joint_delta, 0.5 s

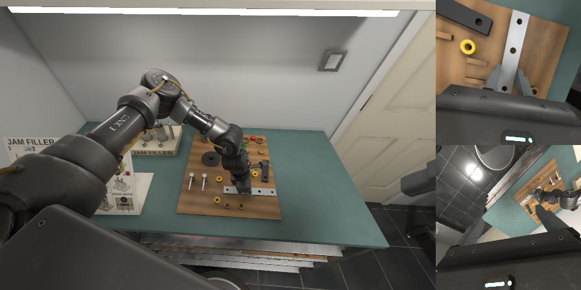R joints 151 41 -79 138 -68 59 -138, 266 -183 488, 11 16 -98, 20 96 18, 110. L joints 90 14 -122 103 -39 -12 -78, 485 33 24, 11 -32 -94, -95 -31 0, 31. Torso joints 809. Base. Head 21 46. Camera 125 29 645, 64 25 -72, 36 -93 0

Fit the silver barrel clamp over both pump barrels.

R498499501503504497506500 L569568505563481539501490 T502 B500500500 E499500
